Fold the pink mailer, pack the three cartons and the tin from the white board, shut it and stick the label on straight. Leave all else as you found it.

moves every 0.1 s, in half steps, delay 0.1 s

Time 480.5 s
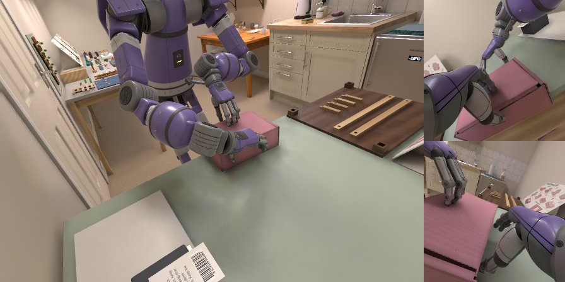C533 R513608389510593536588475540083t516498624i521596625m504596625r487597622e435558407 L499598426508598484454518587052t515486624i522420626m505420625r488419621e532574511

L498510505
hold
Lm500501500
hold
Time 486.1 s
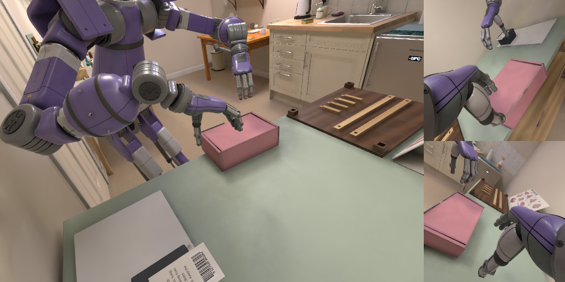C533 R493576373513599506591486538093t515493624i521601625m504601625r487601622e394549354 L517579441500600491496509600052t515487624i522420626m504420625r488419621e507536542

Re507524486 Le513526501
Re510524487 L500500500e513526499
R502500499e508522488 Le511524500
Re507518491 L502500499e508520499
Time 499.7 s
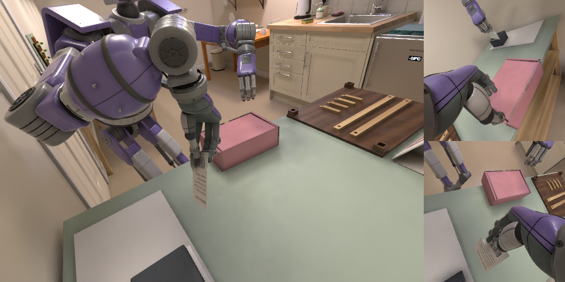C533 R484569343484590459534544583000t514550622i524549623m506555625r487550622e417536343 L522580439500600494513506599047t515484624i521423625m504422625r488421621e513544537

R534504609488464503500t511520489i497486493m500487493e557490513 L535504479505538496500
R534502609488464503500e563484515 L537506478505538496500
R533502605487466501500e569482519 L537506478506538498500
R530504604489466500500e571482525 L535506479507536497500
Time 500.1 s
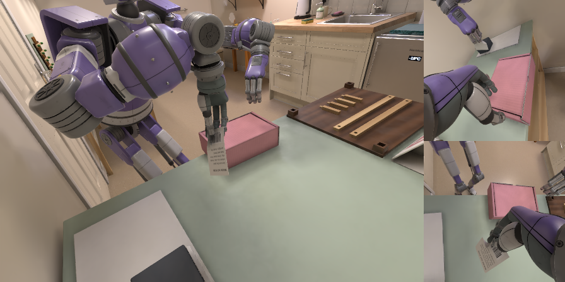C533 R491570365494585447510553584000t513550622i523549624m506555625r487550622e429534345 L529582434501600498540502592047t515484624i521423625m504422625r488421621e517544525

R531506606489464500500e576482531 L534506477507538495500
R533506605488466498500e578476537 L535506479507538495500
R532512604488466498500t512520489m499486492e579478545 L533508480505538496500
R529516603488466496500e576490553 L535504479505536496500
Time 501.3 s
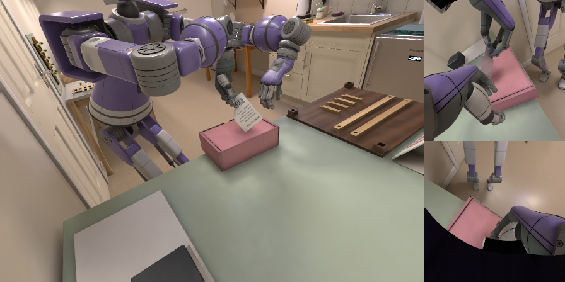C533 R508576416533571437468571563000t512550621i521550624m501553623r487550622e466530371 L543584426506600504579493560047t515484624i521423625m504422625r488421621e521539496

Ri497485492m502487493
L501500502
R500500500 L501500502
hold
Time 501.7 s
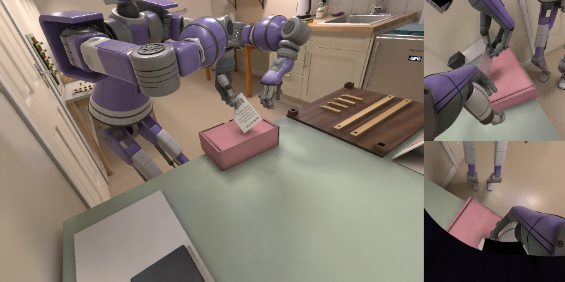C533 R508576416533571437468571563000t513550622i522550624m501553623r487550622e466530370 L543584427506600504579493561047t515484624i521423625m504422625r488421621e521539496

Rt516520489i498486493
hold
hold
Ri496484491m504488493 L508498518487486510500
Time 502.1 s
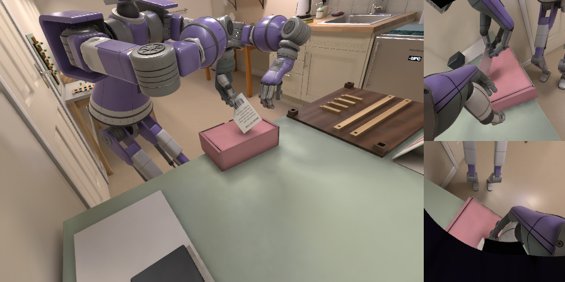C533 R508576416533571437468571563000t514550622i523549624m501552623r487550622e466530371 L543584427506600504579493561047t515484624i521423625m504422625r488421621e521539496

L513498538475472517500
L519500551468466522500
R501498502 L518500549468466522500
Rt515521489i498485492 L516500545468466522500
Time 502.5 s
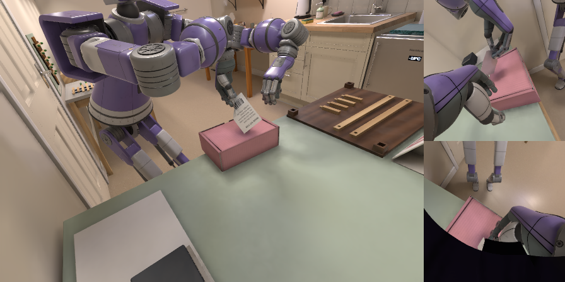C533 R508576416533571437468571563000t513550622i522550624m502551623r487549622e466530370 L545584433496599490569510572047t515484624i521423625m504422625r488422621e520544508

L515502546468466522500
L515502546470466521500
Ri500486494 L515502546470466521500
L514502544468466522500
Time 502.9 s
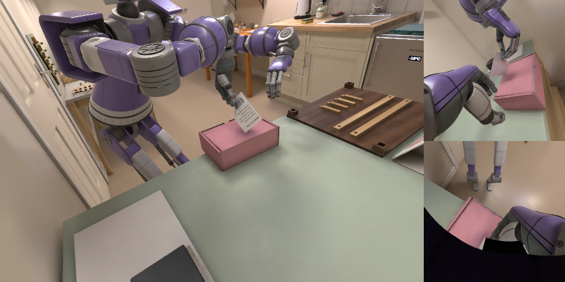C533 R508576416533571437468571563000t511550622i520550624m501552623r487549622e466530370 L548583441487593465546537581047t515484624i521423625m504422625r488422621e514551525

L514504544470468521500e462526559
L510502528481480512500e477512538
hold
L499500498498500501500
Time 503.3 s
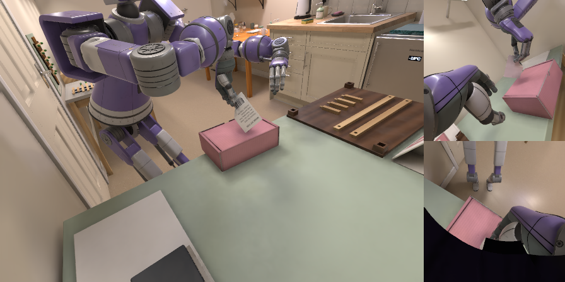C533 R508576416533571437468571563000t511549622i519550624m501552623r487549622e466530370 L550583449485582445522557579047t515484624i521423625m504423625r488422621e508556536

hold
R501498502
R501484502e504474500
R500468500e503456497
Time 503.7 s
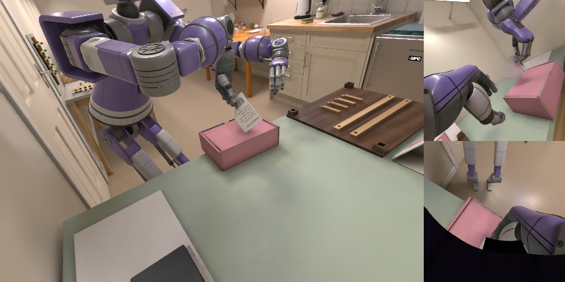C533 R508575416533571437468571563000t511549622i519550624m501552623r487549622e466530371 L550583448485582445522557579047t515484624i521423625m504423625r488422621e507556536

R499458498e504456500
R500460500
R500476500
hold
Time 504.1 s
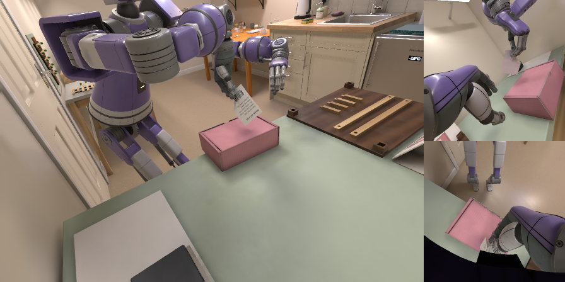C533 R508568416533571437468571563000t511549622i519550624m501552623r487549622e467522370 L550583448485582445522557579047t515484624i521423625m504423625r488422621e507556536

hold
hold
Rt515516493i501490496m504490494
Rt513511496i501493497m503492496
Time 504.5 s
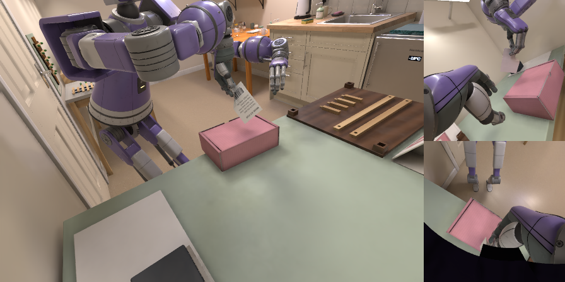C533 R508567416533571437468571563000t511549622i519550624m501552623r487549622e467522370 L550583448485582445522557579047t515484624i521423625m504423625r488422621e507556536

Rt511508497i501495497m502494496
Rt508505498m500495497r500499500
Rt507503499i499496498m501496498
Rt506501500i499497499m501497499
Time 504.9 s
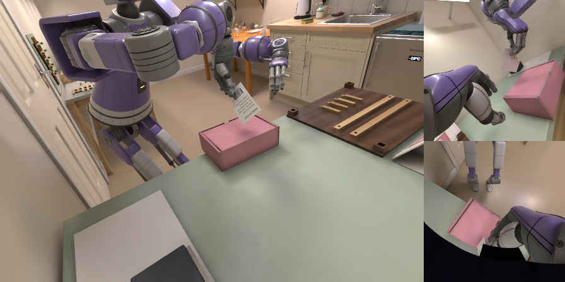C533 R508567416533571437468571563000t513549622i522551624m503553624r487550622e467522370 L550583448485582445522557579047t515484624i521423625m504423625r488422621e507556536

Rt506501500
Rt506500500i499498499m501497499
hold
Rt505500500m501498499
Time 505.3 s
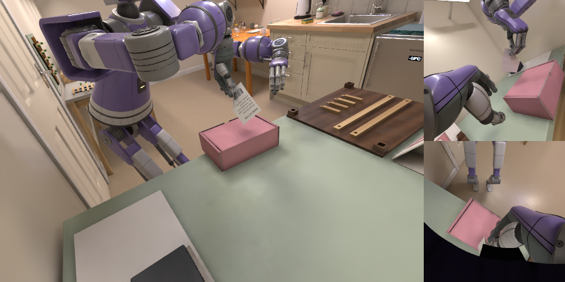C533 R508567416533571437468571563000t513549622i522551624m504554624r487549622e467522370 L550583448485582445522557579047t515484624i521423625m504423625r488422621e507556536

hold
Rt505500501i499499500
hold
B500503497
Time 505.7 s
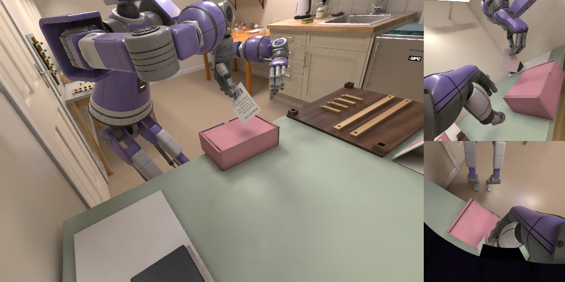C533 R508567416533571437468571563000t513548622i522551624m504554625r487549622e467522370 L550583448485582445522557579047t515484624i521423625m504423625r488422621e507556536

B500507492
B500513486
B500518481
B500523476
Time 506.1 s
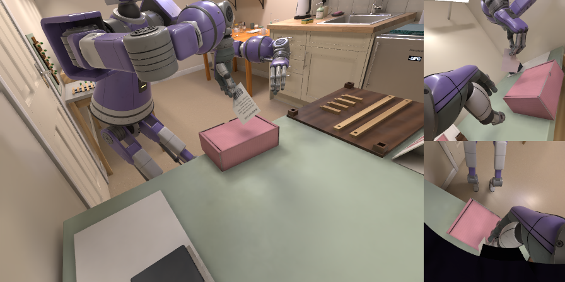C533 R508567416531571437469571564000t513548623i522552625m504555625r487549622e466522371 L551583448484582445524557578047t515484624i521423625m504423625r488422621e510556537

B500527471
B500530467
B500533464
B500536461
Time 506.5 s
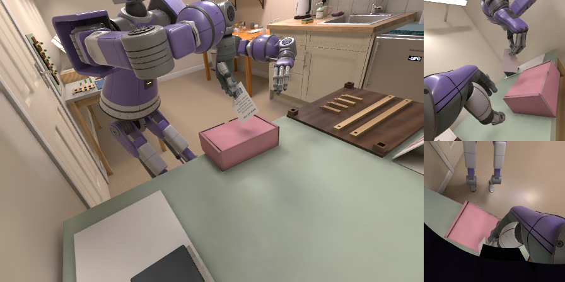C533 R508567418526571434474571566000t513548623i522552625m504555625r487549622e462522377 L553583446479582447530557576047t515484624i521423625m504423625r488422621e520556538

B500537460
B500537459
B500537459
B500537459
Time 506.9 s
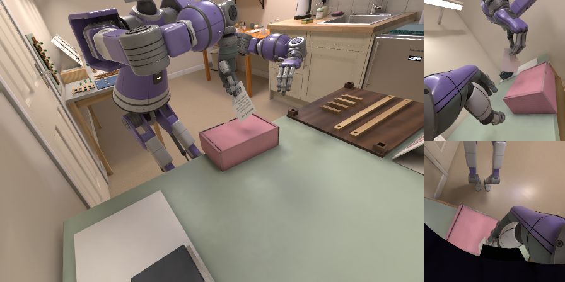C533 R509567421518571432482571568000t513548623i522552625m504555625r487549622e458522385 L557583444473582449539557572047t515484624i521423625m504423625r488422621e534556538

B500537460
B500534463
B500531467
B500527470
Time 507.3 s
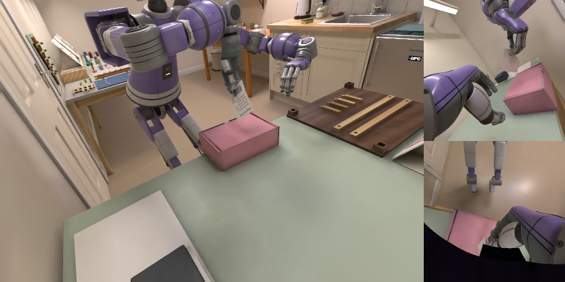C533 R509567424510571430490571570000t513548623i522552625m504555625r487549622e455522394 L560583441467582453547557567047t515484624i521423625m504423625r488422621e548556537

B500522475
B500518480
B500514485
B500509491
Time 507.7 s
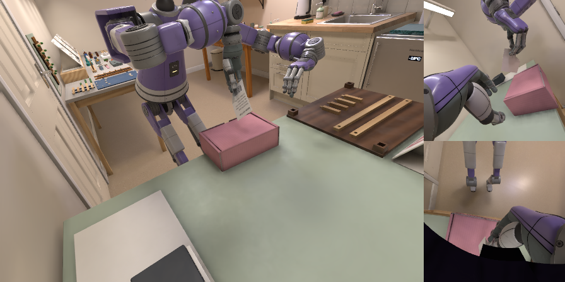C533 R510567425505571429495571571000t513548623i522552625m504555625r487549622e454522400 L561583438464582455552557563047t515484624i521423625m504423625r488422621e557556536

hold
hold
hold
hold
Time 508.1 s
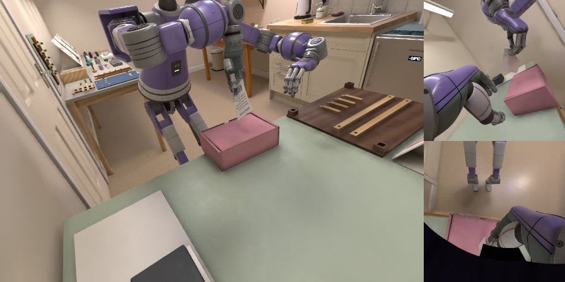C533 R510567426504571429497571571000t513548623i522552625m504555625r487549622e454522401 L562583438463582456553557563047t515484624i521423625m504423625r488422621e559556535

hold
R498504501493490509500e514482507 L493500483510508492500
R495508498486480519500e522466512 L485498465518516482500
R494510496481476523500e526458515 L483496453521520476500
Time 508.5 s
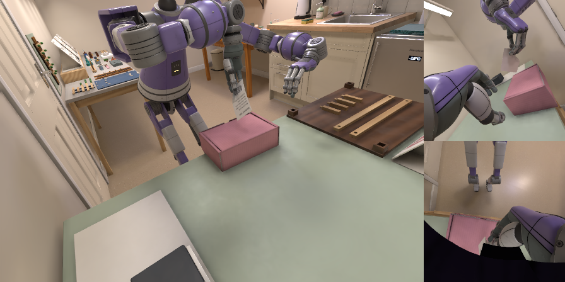C533 R510567426504570428493572569000t513548623i522552625m504555625r487549622e454520401 L561584437464584459555555563047t515484624i521423625m504423625r488422621e560556533

R494510496481476523500e530460520 L482498456522520476500
R495510498483476522500e527472519 L482498457523520477500
R495510498483476522500e528478521 L484496461519518479500
R493512499483476522500e530472525 L489498474514510486500
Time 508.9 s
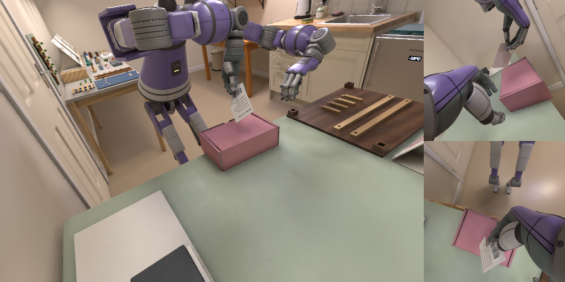C533 R509569425507560421470577556000t513548623i522552625m504555625r487549622e460513405 L558583428474594478572534561047t515484624i521423625m504423625r488422621e561549518

R493512499483476522500e526482522
R493512499483476522500e526494522
R493514499481476523500e526500522
R494514496481476523500e528492525
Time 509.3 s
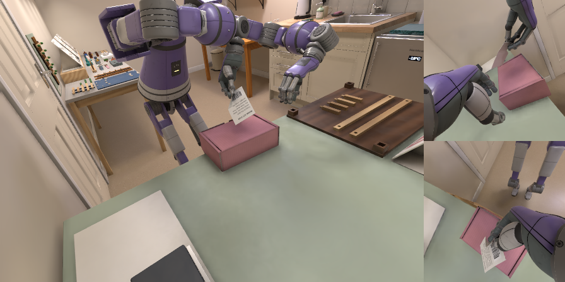C533 R508571424512552415448576539000t513548623i522552625m504555625r487549622e466509410 L557583425479597485576526559047t515484624i521423625m504423625r488422621e561547512

R494518496483476522500e529494527
R492518497483476522500
R492518497483476522500
R492520497483476522500e519526516
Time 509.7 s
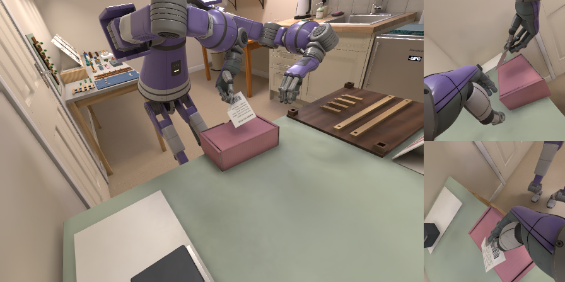C533 R507574423520542412431570518000t513548623i522552625m504555625r487549622e472508415 L557583425479597484576526559047t515484624i521423625m504423625r488422621e561547512

R492518497481476523500e515536511
R492518497481476523500e512540508
R492518497482478520500e509536507
R495512498490486513500e503524503
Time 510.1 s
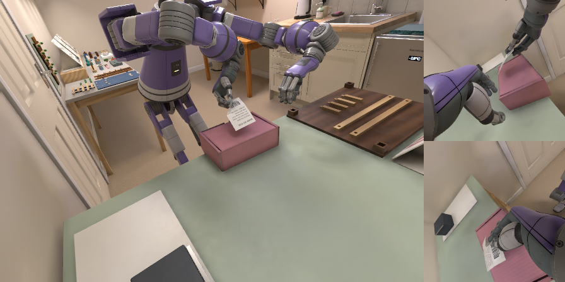C533 R505578422529535411419559497000t513548623i522552625m504555625r487549622e475515418 L557583425479597484576526559047t515484624i521423625m504423625r488422621e561547512

hold
hold
R500500500500500500500
hold
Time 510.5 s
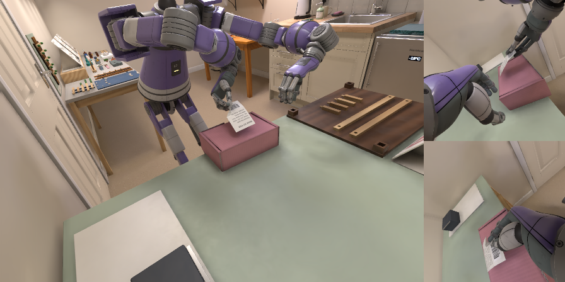C533 R505579422533533411416554489000t513548623i522552625m504555625r487549622e475518418 L557583425479597484576526559047t515484624i521423625m504423625r488422621e561547512

hold
L497498499
hold
hold
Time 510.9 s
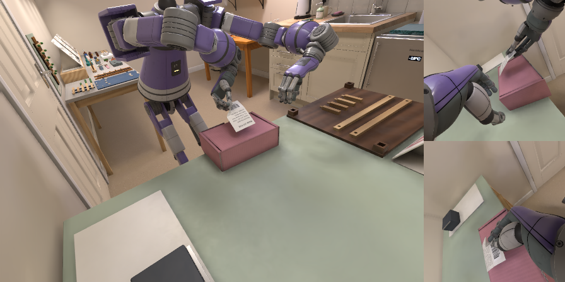C533 R505579422533533411416553489000t513548623i522552625m504555625r487549622e475518418 L557583425479597484576526559047t515484624i521423625m504423625r488422621e561547512

hold
R502512499499500503500 L469498487507512486500
R503522497496500506500 L435496475515524472500
R502526495496500506500 L418494469519530466500
R502524495498500505500 L421496472519528466500
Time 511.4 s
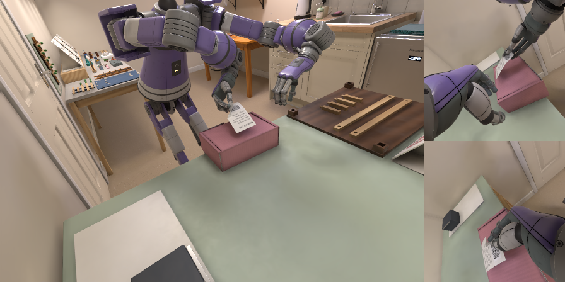C533 R505581422532532411415552488000t513548623i522552625m504555625r487549622e476519419 L551583423487599491583516553047t515484624i521423625m504423625r488422621e560545507

R501522497 L426500472515522474500
R500518500 L434506471509514485500
R499518503e501520502 L438512471504508494500e480498461
R500516504e501522502 L442516470501502497500e481502469
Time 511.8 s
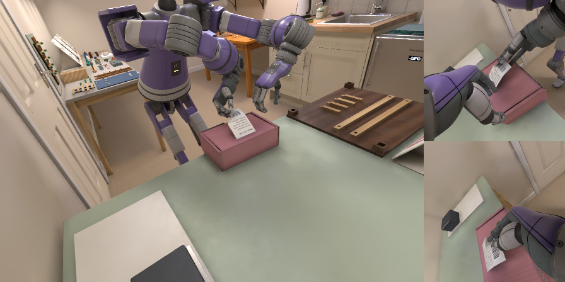C533 R505586421531532411414549488000t513548623i522552625m504555625r487549622e477523420 L536583417505600502592494540047t515484624i521423625m504423625r488422621e556541495

R498516505e502516504 L445518471
R497516503e502516506 L445520471
R499516503e499516503 L459520478
R500514500e498514501 L475518487
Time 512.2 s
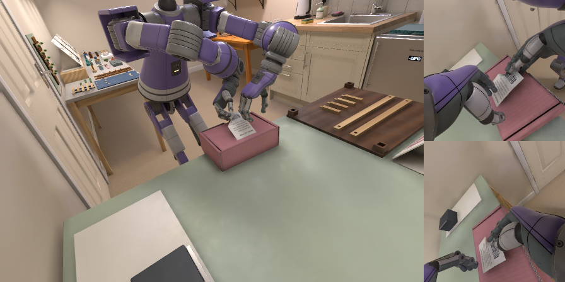C533 R505589422531532411414550488000t513548623i522552625m504555625r487549622e477526421 L524587411507600503592493539047t515484624i521423625m504423625r488422621e551542488

R500508500 L489522494
R500504500 L496528500
R501502497 L500530500
L500528500
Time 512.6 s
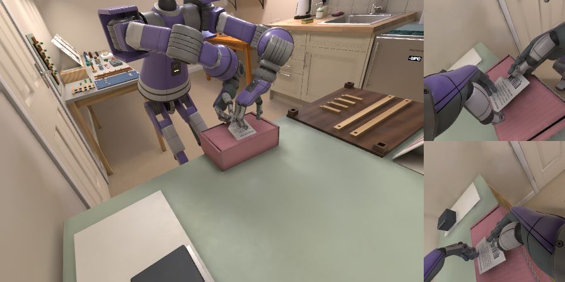C533 R505591422531532411414550488000t513548623i522552625m504555625r487549622e477528421 L521592409506600503592493539047t515484624i521423625m504423625r488422621e549544487

L500524500
R500502500 L501518502
L500512500
L502510499
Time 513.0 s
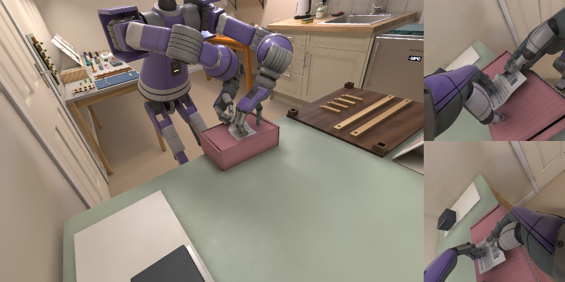C533 R505592422531532411414550488000t513548623i522552625m504555625r487549622e477528421 L520597410506600503592493539047t515484624i521423625m504423625r488422621e548547487

hold
Li500499500
R500500500 Lm500499500
Li500498500
hold
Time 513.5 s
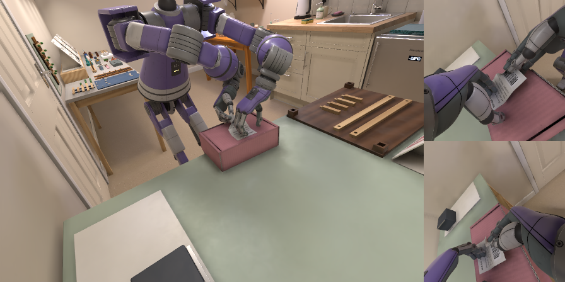C533 R505592422531532411414550488000t513548623i522552625m504555625r487549622e477528421 L520597409506600502592494539047t515484624i521423625m504422625r488422621e548547487

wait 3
R499500498 Li500498501
Lm500499501
hold
hold
R500498500t503500500i500499500m500499500 L500508500i499498500
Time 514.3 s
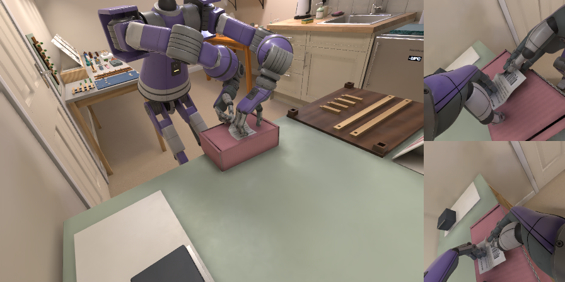C533 R505592421531532411414550488000t513548623i522552625m504555625r487549622e477528421 L521597409506600502592494539047t515484624i521423626m504422625r488422621e548547487

Rt500501500i500501500m500499500 Lm499499501
R500496500t500499500m500501500r500501500
Rt500498500i500502500m500502500r500502500
R498496501t500497500i500503500m500502499r500503500 Li500497500
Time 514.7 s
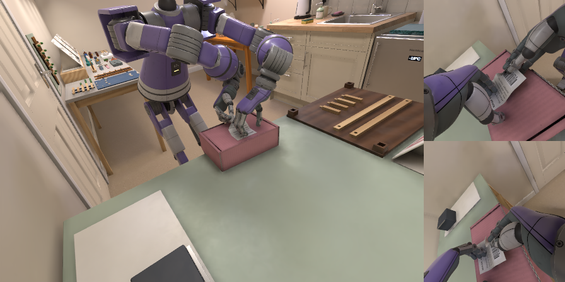C533 R505592421531532411414550488000t512548623i522553625m504556626r487549622e477528420 L520597409506600502592494539047t515484624i521423625m504423625r488422621e548547487

R498496501t501496500i500503500m500502499r500504500
Rt502487501i500509500m501507499r500512500
R499496503t503484501i500510500m501507499 Lm500498501
R496494510t503486501i499510500m501507500 L503506501
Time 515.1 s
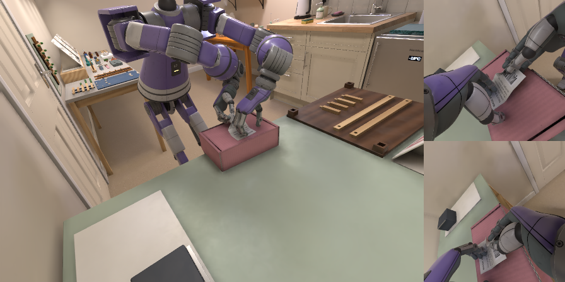C533 R505591421531532411414550488002t512542623i522557625m504561625r487554622e477528420 L520597409506600502592494539048t515484624i521421625m504423625r488422621e548548487

R491494519501500497500t502494501i498506500 Li500501500
R487494527502500495500t501500500e507492506
R484492530504500494500t500502500m500499499e507490506 Li500502500
R485490528508502492500m500498499 Lm500498501
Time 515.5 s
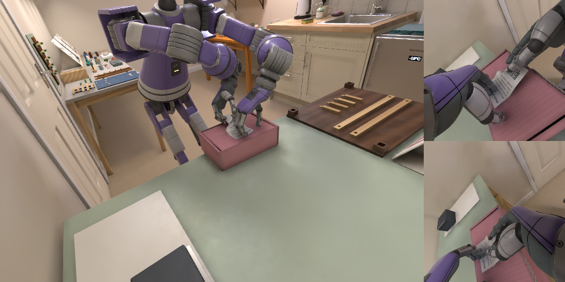C533 R504590424532532411415551488023t515530624i521567625m504569626r487562622e477527421 L520597409506600502592494539048t515484624i521421625m504423625r488422621e548548487

R483488522512506488500i500499500m500496498 Li500502500
R482488509519510483500m500496499
R482486503525514481500i500498501m500496499e470470465
R483486501527516480500i500498501m501496499e472448468
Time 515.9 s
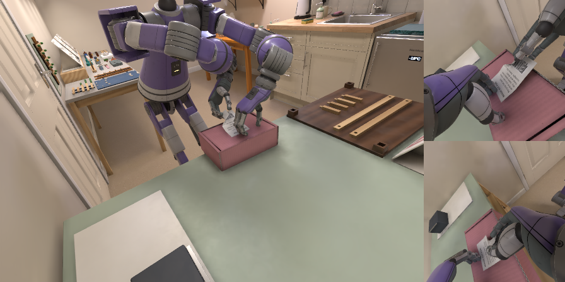C533 R500588429532537413420559496020t515531624i520566625m504567625r487562622e475525418 L520597409506600502592494539048t515484624i521423625m504421626r488422621e548548487

R482484499528516478500e464448465 Lm499500500
R481486497528516478500i500498500e452466457
R480486493526518479500
R478486488524522479500i501498500m499500501 Lm500501500
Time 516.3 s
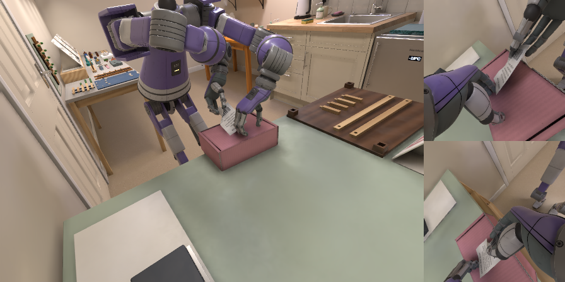C533 R496585429529549418430570517017t515531624i520564626m505563624r487562622e467516410 L520597409506600502592494539047t515484624i521423625m504421625r488422621e548548487

R475486482521524478500m499501501
R475486476518526480500
R473486472516528481500i500500499 Li500499500
R471486473517530482500m500501501 Lm500501501
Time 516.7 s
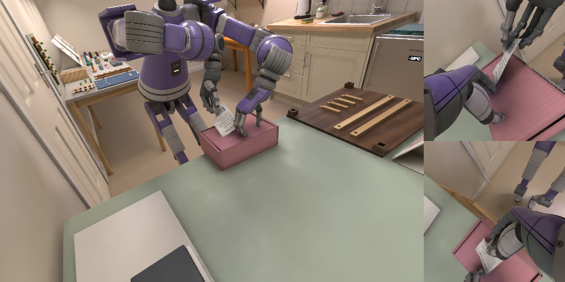C533 R491583426524557421447575538016t515531624i521562626m504563625r487562622e454515401 L520597409506600502592494539047t515484624i521423625m504421625r488422621e548548487

R471486473517530482500m500502501
R471484471517530482500 Lm500502501
R471486473517528482500
R473486472517528482500
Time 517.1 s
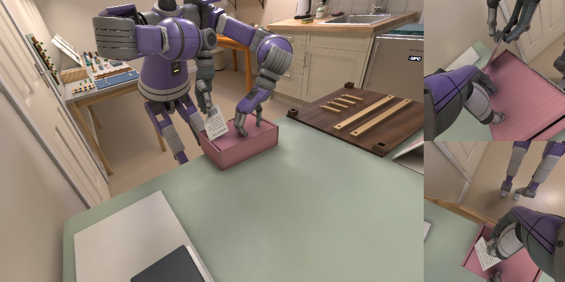C533 R484580420515564425467575557017t515531624i521563625m504565626r487562622e437514395 L520597409506600502592494539048t515484624i521422625m504422625r488422621e548548487

R473486470517530482500i499500500e416510489
R471486467518530486500
R471488462521530489500
R472490459524528495500m501500499
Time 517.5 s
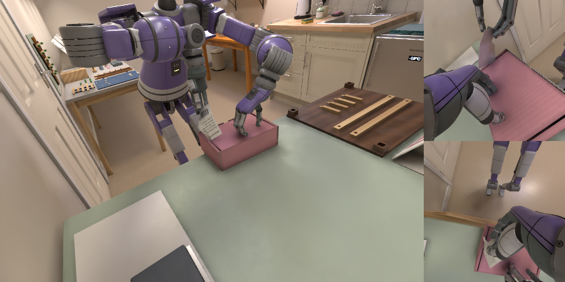C533 R478577414508572431490570571018t515531624i521563625m504565626r487562622e419515392 L520597409506600502592494539048t515484624i521422625m504422625r488422621e547547487

R474492457524530496500
R472492458525530498500
R472490458524530496500
R472490458524530496500 Lm499502500
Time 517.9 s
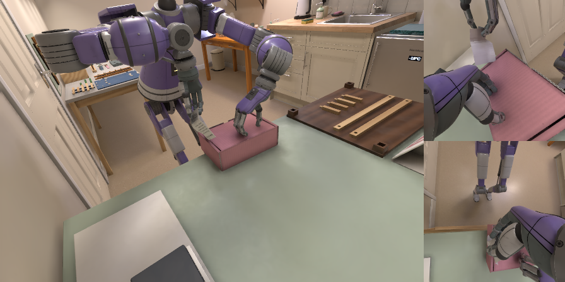C533 R472575406497583444509556582018t515531624i521563625m505565625r487562622e405516393 L520597409506600502592494539047t515484624i521422625m504422625r488422621e547547487

R473492455524530496500i501500500m499500500
R474492457525528498500
R474492459523526497500
R482496473514518498500
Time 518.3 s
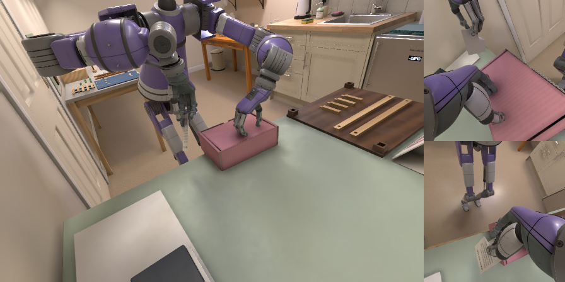C533 R465574398489592461528540587017t515531624i521563625m504565625r487562622e395518395 L520597409506600502592494539047t515484624i521422625m504422625r488422621e547547487

Rm500500501
hold
hold
Lm501501501
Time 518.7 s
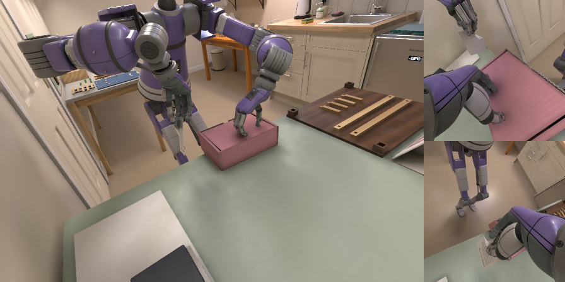C533 R463573395487594468536534587018t515531624i521563625m504565626r487562622e392518396 L520597409506600502592494539047t515484624i521422625m503423625r488422621e547547487

hold
hold
R512494508497488503500 L503490501
R524490516495476509500 L503476503
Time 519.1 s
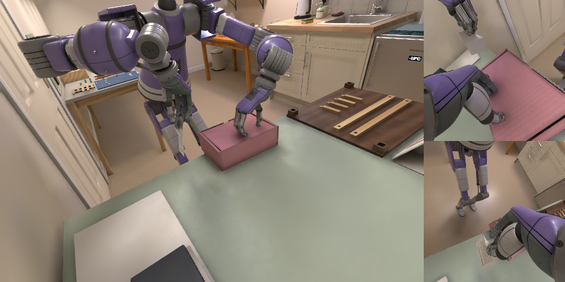C533 R463573395487594468535534587018t515531624i521563625m504565626r487562622e392518396 L520597409506600502592494539047t515484624i521422625m504423625r488422621e547547487

R530488520491470510500m501499499e550486486 L514466507m500499500
R530490520491470510500e551484488 L528468515m500499499
R528490521491470510500e550486490 L540470523
R527488519493470509500 L552470526
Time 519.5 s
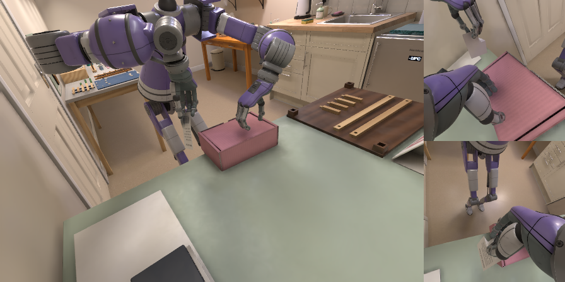C533 R469571398488591461516541590017t515531624i522563625m504564625r487562622e401516394 L523592411506600503592493539047t515484624i521422625m504423626r488422621e550545488

R529488518493470509500i499500500 L555472529
R529490518493470509500m500501500 L555474529
R527490519491470510500 L555472529
R527490519491470510500 L553474528
